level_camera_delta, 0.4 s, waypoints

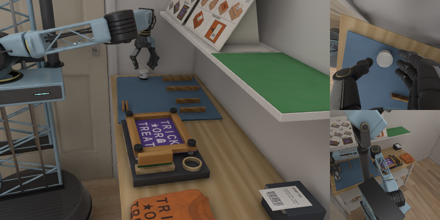R -101 526 1626, -4 100 8, 89 0 45, 65, tips 0 -45 176, 30 43 178, 0 43 178, -30 43 178. Base. Camera 621, 2 45 89, 100 -4 0

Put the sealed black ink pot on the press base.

R502544500500500500501t500501500i500499500m500499500r500499500 B500500500
